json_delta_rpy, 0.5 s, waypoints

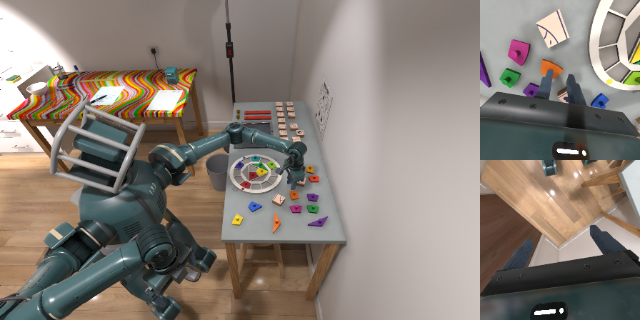R 398 -123 282, 0 0 -100, 0 100 0, 110. L 469 510 65, -2 -2 -100, -75 66 0, 28. Base. Camera 697 -232 967, -40 59 -70, 85 53 -4

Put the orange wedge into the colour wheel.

{"right": {"position": {"x": -0.1, "y": 0.0, "z": -0.1}}, "left": {"position": {"x": 25.5, "y": -5.9, "z": -14.9}, "rotation": {"roll": 1.2, "pitch": -1.0, "yaw": 0.7}}, "base": {"forward": -0.1, "left": 0.1, "turn_left": 0.0}}
